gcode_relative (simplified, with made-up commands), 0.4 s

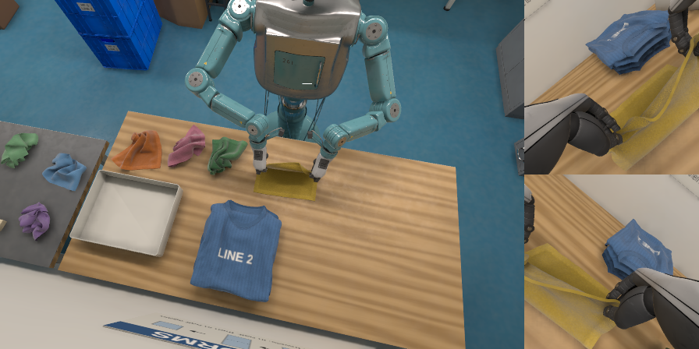R 515 -70 888, -21 10 -97, 98 1 -21, 0, tips 14 47 122, 22 56 125, 3 55 123. L 500 138 875, -21 -11 -97, -98 3 20, 0, tips 17 -42 123, 21 -57 126, 4 -57 125. Base. Camera 980 18 1982, -36 -8 -93, -19 98 -1

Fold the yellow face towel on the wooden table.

T1 G91 G1 X28.1 Y0.8 Z-23.7 A0.1 B6.4 C0.7 S0.0
T2 G91 G1 X22.3 Y0.9 Z-18.8 A0.7 B6.4 C-0.9 S0.0
